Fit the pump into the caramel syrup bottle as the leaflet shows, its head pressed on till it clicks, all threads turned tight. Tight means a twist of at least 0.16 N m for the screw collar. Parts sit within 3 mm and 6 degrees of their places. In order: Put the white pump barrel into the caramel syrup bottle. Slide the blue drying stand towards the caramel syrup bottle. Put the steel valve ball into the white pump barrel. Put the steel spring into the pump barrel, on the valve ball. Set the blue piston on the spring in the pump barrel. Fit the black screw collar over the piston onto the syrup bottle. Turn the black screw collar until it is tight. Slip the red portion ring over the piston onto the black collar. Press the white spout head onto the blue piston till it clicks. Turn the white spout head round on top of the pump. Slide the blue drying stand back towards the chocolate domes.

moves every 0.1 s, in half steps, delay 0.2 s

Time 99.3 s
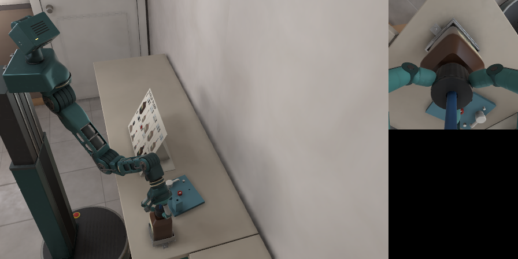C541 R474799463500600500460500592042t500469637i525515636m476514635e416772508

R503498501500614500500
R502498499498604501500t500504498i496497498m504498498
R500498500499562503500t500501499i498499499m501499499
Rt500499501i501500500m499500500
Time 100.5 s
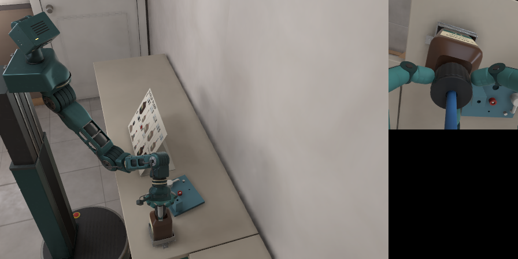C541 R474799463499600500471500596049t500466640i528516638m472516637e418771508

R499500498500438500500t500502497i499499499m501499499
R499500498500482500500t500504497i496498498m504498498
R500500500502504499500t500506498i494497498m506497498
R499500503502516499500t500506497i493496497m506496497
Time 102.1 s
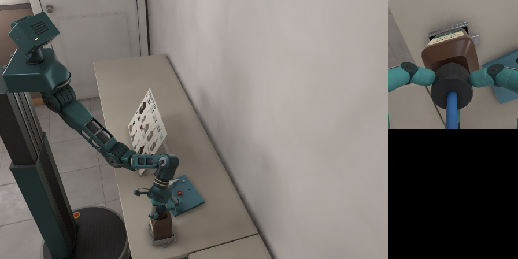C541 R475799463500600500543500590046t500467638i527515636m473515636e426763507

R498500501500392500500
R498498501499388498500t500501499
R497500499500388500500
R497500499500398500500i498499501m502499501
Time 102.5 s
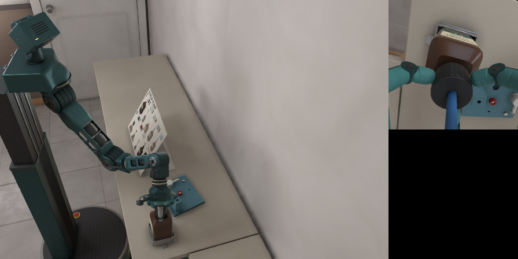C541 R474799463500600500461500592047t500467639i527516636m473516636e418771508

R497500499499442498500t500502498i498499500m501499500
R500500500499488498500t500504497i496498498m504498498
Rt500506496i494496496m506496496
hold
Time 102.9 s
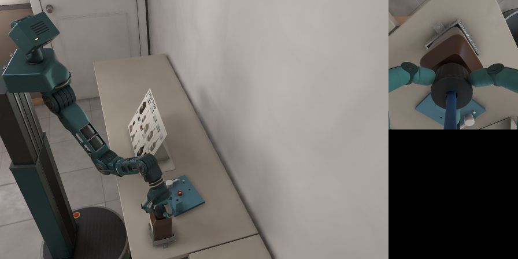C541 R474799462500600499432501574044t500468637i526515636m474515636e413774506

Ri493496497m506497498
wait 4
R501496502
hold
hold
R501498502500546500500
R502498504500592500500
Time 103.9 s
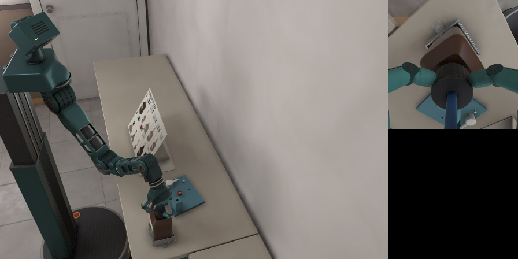C541 R474799463500600500433500574043t500469637i525515636m475514636e413774506

R502498504500610500500
R504498503500614500500
R503498501498614501500
R503498501499604503500t500504499i495497498m504498498
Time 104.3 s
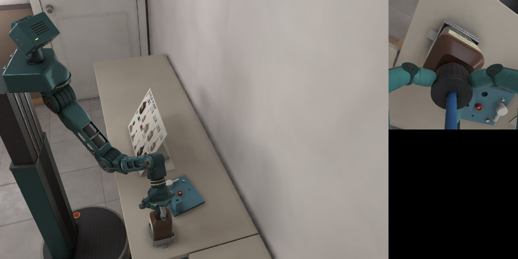C541 R474799463501600501500499600043t500469637i525515636m475514636e421769508

R501498502499564503500t500501499i498499499m501499499
R501498502498520501500t500500501i501500500m499500500
R501498502500498500500t500499501m499501500
R498498501500486500500t500499503i501501500m498501500
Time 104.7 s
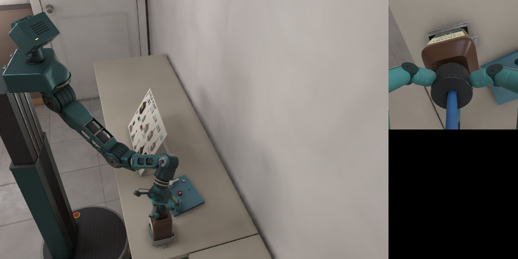C541 R475799463500600500547500588044t500467637i526515636m475515636e427762506

R498500501500450500500t500499503i501501500
R498502501501410502500t500499502
R498502501501392502500
R497500499500390500500
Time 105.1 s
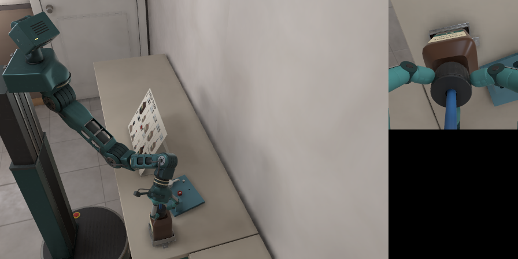C541 R475799463500600500522500597048t500465641i527516636m473516636e423767508

R496500500499388498500t500501498
R497500499499396498500t500504496i498499500m502499501
R499500498500438500500t500503497m501500500
R500500500500482500500t500504497i496498498m503498498
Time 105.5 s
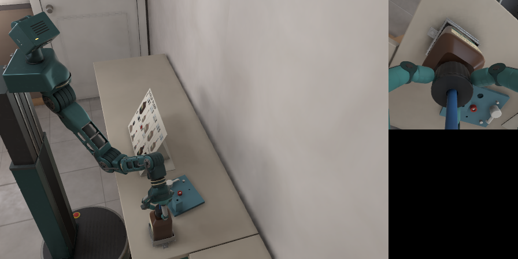C541 R474799463500600500444500583048t500466640i528516636m473516636e414774507

R501500502500504500500t500505497i494496496m505497497
R499500503500514500500i493496496m506497497
R501498502502550499500t500505497
R501498502500590500500
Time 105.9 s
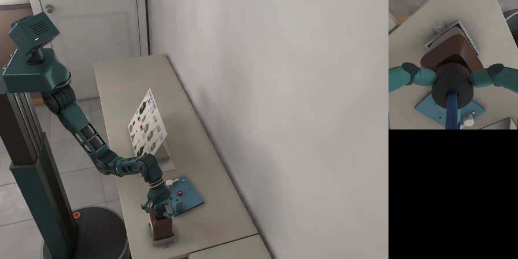C541 R474799463500600499432500573043t500469637i526515635m475514635e414774507

R501498502500610500500
R501498502498614501500m505497498
R503498501498614501500t500504498
R503498501498604501500t500503499i495497499m504498499
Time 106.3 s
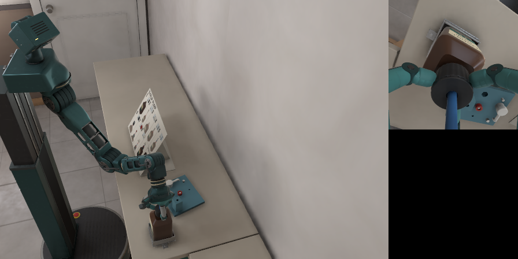C541 R474799463500600500500500600043t500469637i525515635m475514635e421769508

R501498502498564501500t500501500i498499500m501499500
R501498502501520502500t500500501i501500500m499500500
R501498502501498502500t500499500
R499498503500486500500t500499502i502501500m498501500
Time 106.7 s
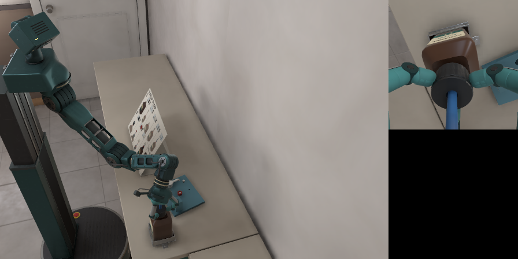C541 R475799463500600500547500588044t500468637i526515636m475514636e427762506

R499500503500450500500i501501501
R498500501500410500500
R498500501500392500500
R497500499500390500500t500501499
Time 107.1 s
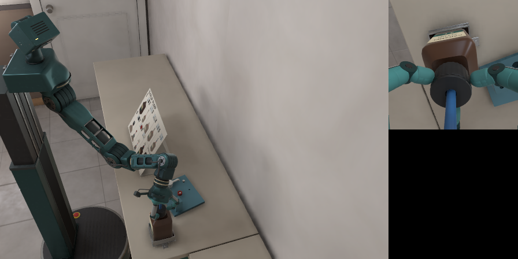C541 R475799463500600500522500597048t500466639i527516636m473515636e422767508

R497500499500388500500
R497500499499396498500t500501499i498499500m502499501
R497500499499438498500t500502498i499499499m501500500
R498500501500482500500t500504497i496498498m503498499
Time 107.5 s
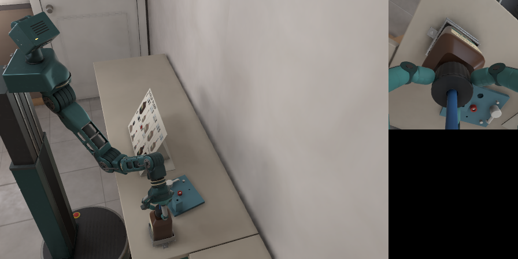C541 R474799463500600500444500583048t500467639i528516637m473516636e414774507

R501500502500504500500t500506497i494496497m506497497
R501500502500514500500
R501500502500550500500t500506497i494496497m505497498
R501500502500590500500
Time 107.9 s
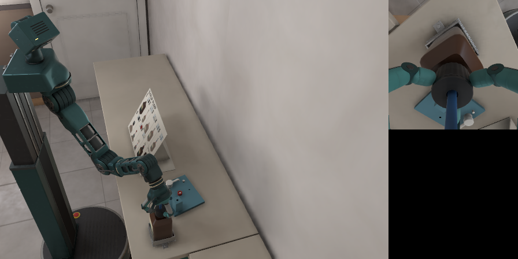C541 R474799463500600500432500573043t500469637i526515636m475514635e414774507

R501500502500610500500
R501500502500612500500m505497498
R503498501498614501500
R501498502499606503500t500504498i496498498m504498498
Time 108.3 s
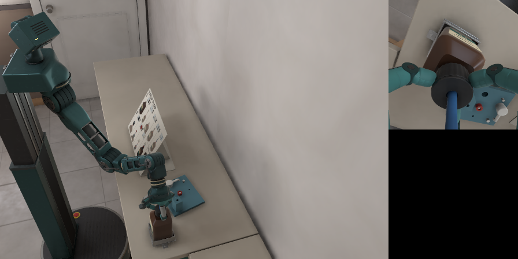C541 R474799463500600500490500599042t500469637i525515636m476514635e421769508

R501498502498562501500t500501499i499499499m501499499
R501498502498516501500t500500501i501500500m499500500
R499498503500496500500t500499502m499501500
Rt500499502i501501501m498501500
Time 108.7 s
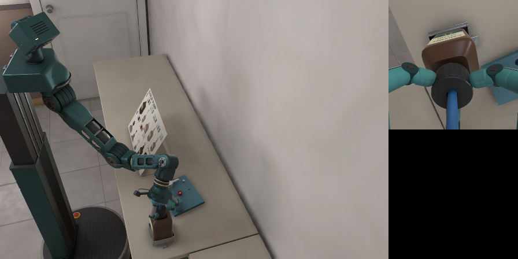C541 R475799463500600500546500589044t500468637i526515636m475514635e426763507

Rt500499503
hold
Rt500500501
Rt500500499
R500502500t500501498
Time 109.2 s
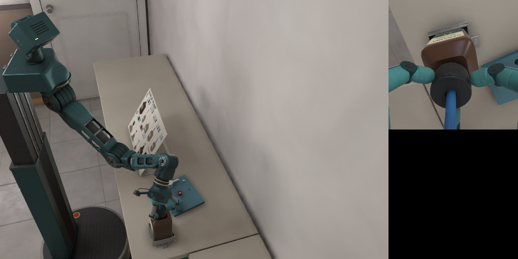C541 R475799463500600500544500590048t500466641i527516636m473515635e426763507

Rt500501498
Rt500502497
R500500500
Rt500501498
Rt500500499
R500500500500476500500t500499499
R498500501500432500500
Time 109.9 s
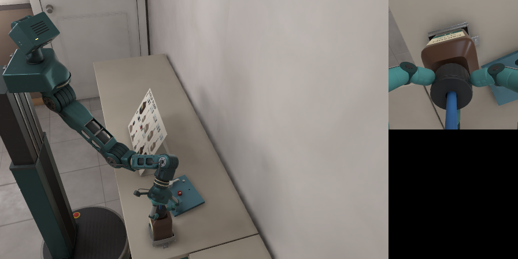C541 R475800463500600500544500590047t500467637i527516636m473515635e426763507

R498500501500400500500
R497498499500390500500t500500503i501501501m499500501
R497498499500388500500t500501502i502501502m499501502
R497500499499388498500t500502501
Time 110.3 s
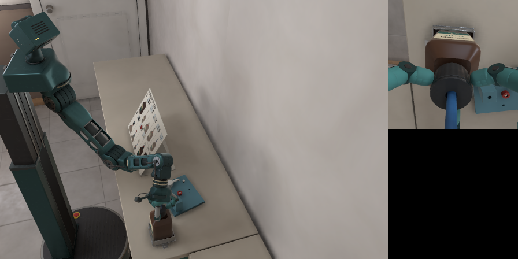C541 R474800463500600501482499598048t500466637i527516637m473516635e419770508

R497500499499414498500t500503498i499500500m501500500
Rt500503498i497498498m503498498
R500500500500496500500t500505497i494497497m506496497
R501500502500508500500t500506497i493496496m507496496
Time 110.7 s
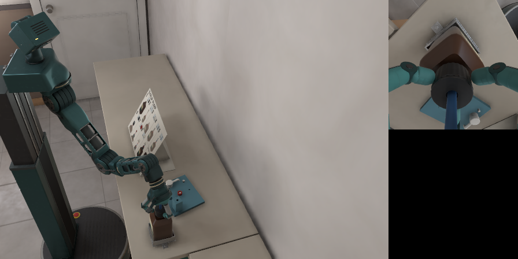C541 R474799462500600500430500571046t500468637i527516637m473516636e413774506

R499500503500530500500m506497498
R499500503500572500500
R501500502500602500500
R502500504500612500500
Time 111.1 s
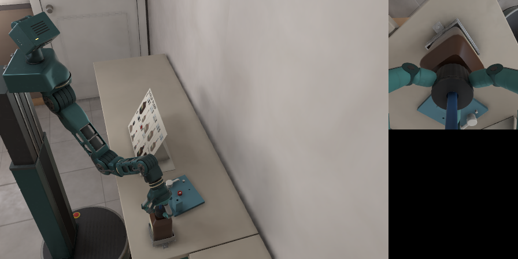C541 R474800463500600500451500587043t500469636i525514636m475514635e415773507

R501500502500614500500
R503500501499612503500
R503498501499586503500t500503499i498498499m503498499
R501498502498540501500t500500501i499500500m501500500
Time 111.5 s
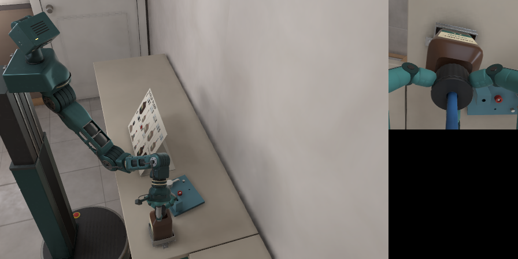C541 R474800463501600501521499598042t500469636i525514636m475514635e424765507

R501498502500506500500t500499501i501500500m499500500
R501500502501494502500t500499502i501501500m498501500
R498500501501470502500t500498503i502501500
R498500501500428500500
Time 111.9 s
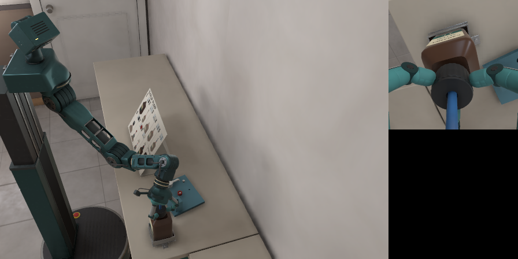C541 R475800463500600500546500589045t500467638i526515636m474515636e426762506

R498502501500398500500
R498500501500390500500t500501499i502501502m498501503
R496498500499388498500
R496500497499388498500m498501502
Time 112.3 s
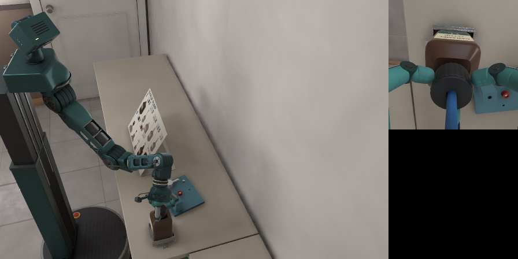C541 R475800463499600500492500600048t500465640i528516636m473515636e419770508

R499500498500416500500t500501498i499499500m500500499
R500500500500462500500t500503497i496498498m503498498
R498500501500496500500t500505497i494496497m506497497
R498500501500506500500t500506497i493496496m507496497
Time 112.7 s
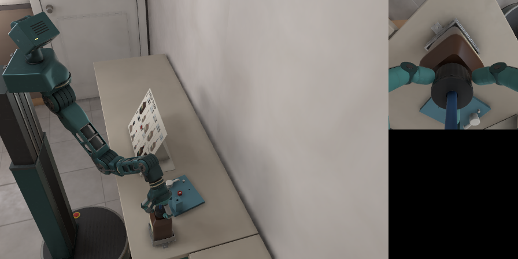C541 R474800463500600500431500572049t500467638i529516638m472516638e413774506

R499500503500530500500i495497498
R501500502500572500500t500506497i494496497m505497497
R501500502500602500500
R501498502500612500500
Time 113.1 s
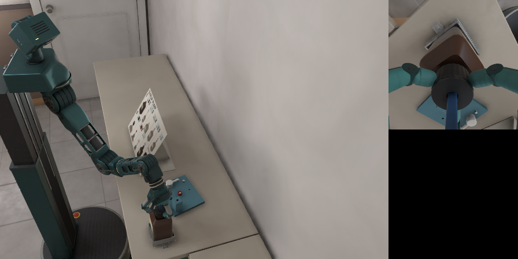C541 R474800463500600500451500587042t500469636i525515636m475514636e415773507

R501498502500614500500
R503498501498612501500
R501498502498586501500t500503499i497498499m502499499
R501498502498540501500t500500501i499500500m500500501
